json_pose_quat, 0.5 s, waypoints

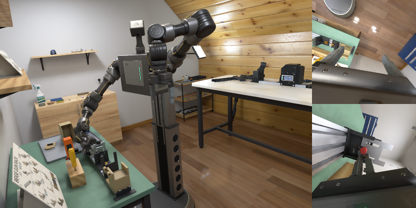R 530 84 938, 4 99 -15, -48 16 86, 10. L 353 513 1282, 0 0 -100, 0 100 0, 110. Base. Camera 990 1221 1527, -62 -74 -27, -74 66 -9
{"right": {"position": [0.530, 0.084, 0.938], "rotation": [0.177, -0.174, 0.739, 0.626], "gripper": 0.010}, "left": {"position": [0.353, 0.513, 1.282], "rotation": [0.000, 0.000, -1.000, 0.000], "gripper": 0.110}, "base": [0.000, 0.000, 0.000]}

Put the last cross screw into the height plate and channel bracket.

{"right": {"position": [0.532, 0.089, 0.938], "rotation": [0.113, -0.116, 0.741, 0.651], "gripper": 0.000}, "left": {"position": [0.352, 0.514, 1.282]}}
